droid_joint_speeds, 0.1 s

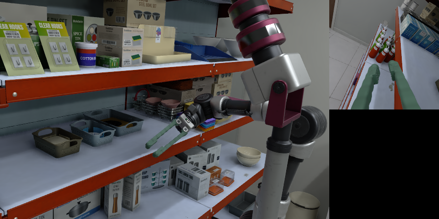R joints -10 -18 -15 117 61 81 38, 331 185 1313, 13 90 -43, 75 19 63, 18. Torso joints 139. Camera -253 906 1691, 59 -77 -26, -78 -62 8

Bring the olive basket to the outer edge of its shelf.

[-0.09, 0.45, 0.13, -0.25, 0.37, -0.30, 0.28, 0.81, 0.000]
